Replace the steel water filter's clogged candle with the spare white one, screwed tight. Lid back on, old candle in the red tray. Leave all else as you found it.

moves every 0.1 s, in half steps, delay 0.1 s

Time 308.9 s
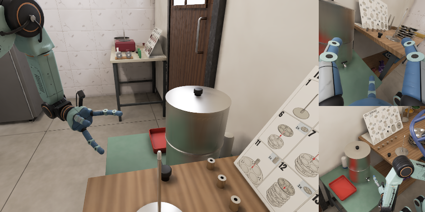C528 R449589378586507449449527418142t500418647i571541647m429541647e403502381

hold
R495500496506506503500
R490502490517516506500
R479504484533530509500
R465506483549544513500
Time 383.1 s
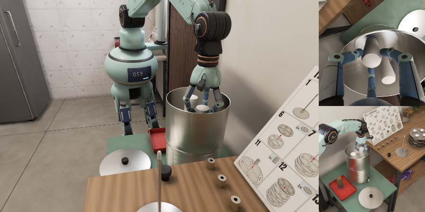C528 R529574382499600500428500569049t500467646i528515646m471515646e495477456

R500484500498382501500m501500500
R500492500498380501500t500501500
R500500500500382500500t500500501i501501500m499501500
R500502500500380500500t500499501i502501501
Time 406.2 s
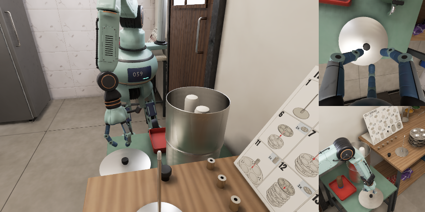C528 R458621402518597482473487405046t500469647i527516646m473515647e454479447

hold
hold
hold
R503518501
R501540502
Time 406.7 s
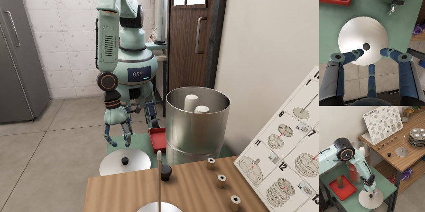C528 R458623402518597482473487405046t500469647i527516646m473515647e454480446

R500560500
R499568498
R500562500
R500548500
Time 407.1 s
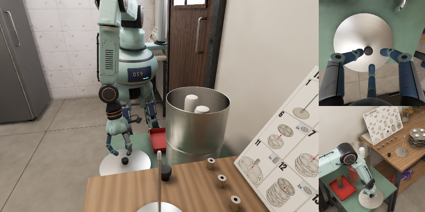C528 R458636402518597482473488405046t500469647i527516646m473515647e453492443

R500538500
R500532500
R500528500
R499524498
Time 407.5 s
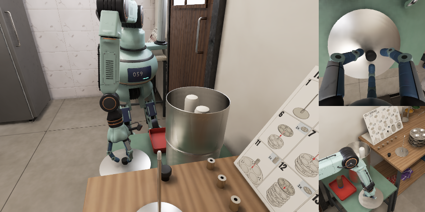C528 R458643403518597482473487405046t500469647i527516646m473515647e453499442

R499514498
hold
hold
Rt500506500i495497500m505497500
Rt500512500i490494500m511494500
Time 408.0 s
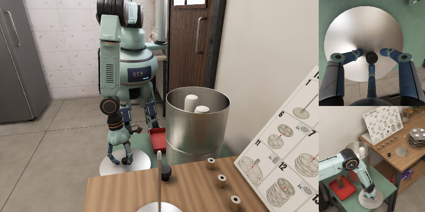C528 R458645402518597482473487405046t500469647i527516646m473515647e453501442

Rt500512500i490494500m511494500
Rt500505500i490494500m509495500
Ri496497500m501499500
Rt500507497i493496497m509495496
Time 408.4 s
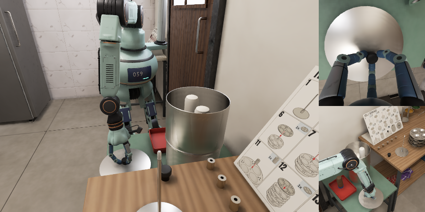C528 R458645402518597482473487405027t500478647i518510648m481511648e453501442

Rt500519491i481489488m521488487
Rt500521490i477487485m525486484
Ri478487486
Rm523485485
Ri478487486
hold
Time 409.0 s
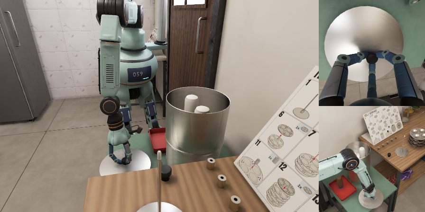C528 R458645402518597482473487405023t500481646i517510647m483511647e453501442

hold
R500476500
R500450500
R500418500t500520490i477486485m525484484
R501394502
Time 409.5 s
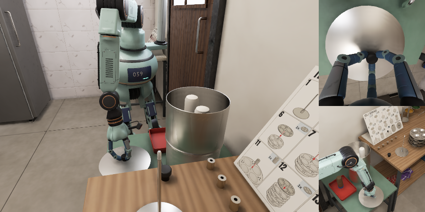C528 R458635402518597482473487405023t500481646i516510646m483510647e453492443

R501378502t500523488i474484482m528483481
R499378503t500525486i472483479m531481478
R500380504502502499500t500526485i471482478m532481476
R500378504502504499500
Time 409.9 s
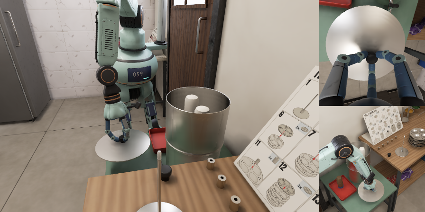C528 R458608402518597481472487405023t500481646i516510646m483510647e454468451

R501378502500504500500
R501378502500504500500
R501380502502506499500
R501382502502506499500t500527484i470482477m532480475
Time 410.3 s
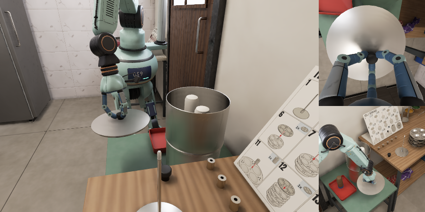C528 R458582403517597480468487406023t500481646i516510646m483510647e455449464

R507388500502506499500
R518396499502506499500
R530408496501506502500
R544422495501506502500
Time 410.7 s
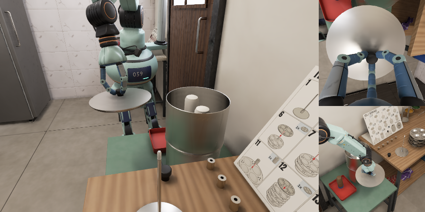C528 R461559402516597480464487408023t500481646i516510646m483510647e458436476

R557438495502508499500
R568450490501510497500
R582464489499510498500
R595478489500510500500i470481477
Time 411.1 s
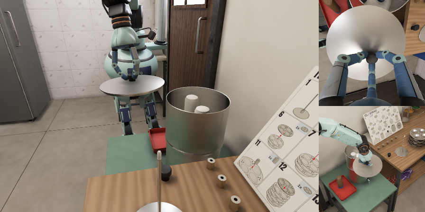C528 R476548400515597479458487410023t500481646i516510646m483510647e465432482

R608490486500512500500m532479474
R614498485500512500500
R618502485499512498500
R617504487499512498500
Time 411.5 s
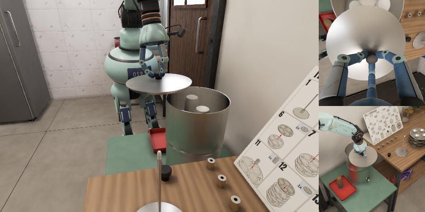C528 R501548397512597478450487414022t500481646i516510646m483510646e475435480

R607506489499512498500
R589508490499508498500
R569512492501506497500
R552516493
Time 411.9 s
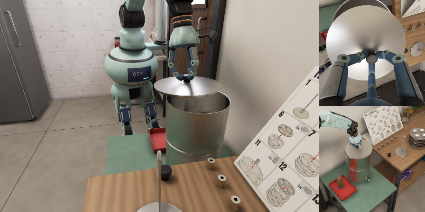C528 R522550395511597477444487418022t500481646i516510646m483510646e484441477

R541518495
R529518497
R515510498
R504502500
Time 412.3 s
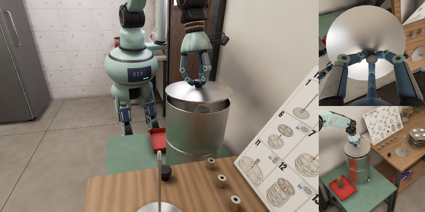C528 R527553394512597477444487418022t500481646i516510646m483510646e488444474

hold
hold
hold
R499508498505500504500
R499518498508500507500
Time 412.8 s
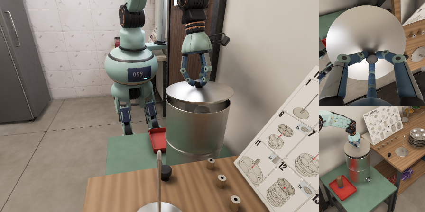C528 R527554394511597478444488418022t500481646i516510646m483510646e488445474

R501520497507500505500
R501516497505500501500
R500516500503500501500
R500516500t499527484i471480477
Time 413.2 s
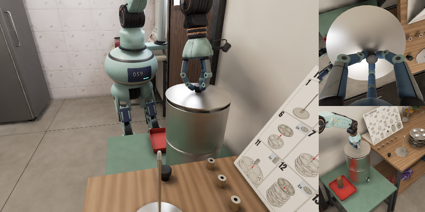C528 R527558394508598483444490418022t500481646i516510646m483510646e489449471

R500514500
R500512500
R498508501
hold
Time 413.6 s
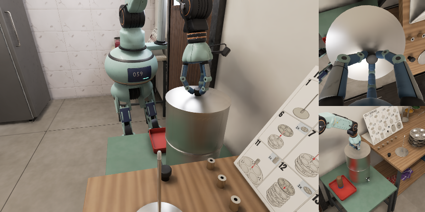C528 R527561394508598482444490418022t500481646i516509646m483510646e490450470

hold
R500502500t500515493i483489490m518488489
R500498500t500500501i499500500m501500500
Rt500498500i502501500m498501500
Rt500496500i503502500m497502500
Rt500490499i509505500m492505500
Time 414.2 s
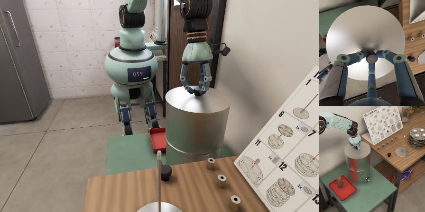C528 R527560394508598483444490418028t500478647i518511646m481511647e490450470

R500496500t500498500i502501500m499501500
R500480500t500489500i510506500m490506500
R499462503t500481500i518510500m483510500
R499444503494500497500t500479500i519510500m482510500
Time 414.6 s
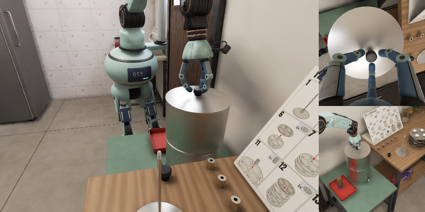C528 R527556394508598482444490418051t500466647i528516646m472517647e489448472

R497434506486500492500
R491418517470500485500
R486412527458500480500i502502500
R482416536458500480500
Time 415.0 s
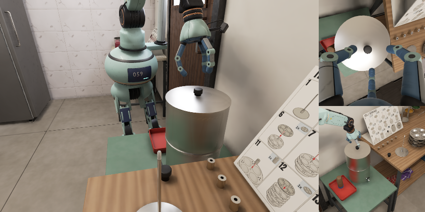C528 R526539396518591463443479421079t500452647i541523646m459523647e482433486

R480430537464500482500
R485452530474500487500
R490470519483500491500
R496486509491500496500
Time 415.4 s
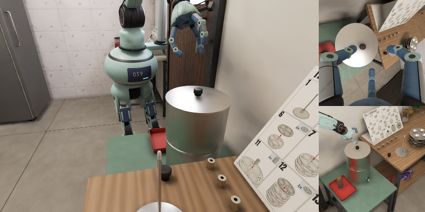C528 R523527403528579445440469426080t500452647i541524646m459524647e475424500

hold
R500500500
hold
hold
